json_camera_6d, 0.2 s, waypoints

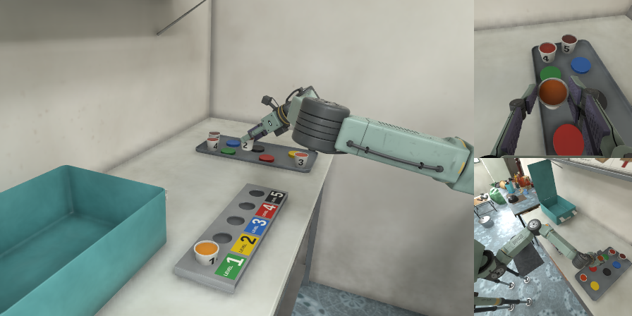R 44 -74 1178, -68 39 63, 56 -29 78, 47. Base. Camera 459, 5 -92 -38
{"arm": {"position": [0.044, -0.074, 1.178], "rotation": [-0.484, -0.875, 0.019, 0.555, -0.290, 0.779], "gripper": 0.047}, "base": [0.000, 0.000, 0.000]}

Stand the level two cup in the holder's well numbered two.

{"arm": {"position": [0.040, -0.082, 1.135], "rotation": [-0.498, -0.867, -0.002, 0.520, -0.300, 0.800], "gripper": 0.045}, "base": [0.000, 0.000, 0.000]}
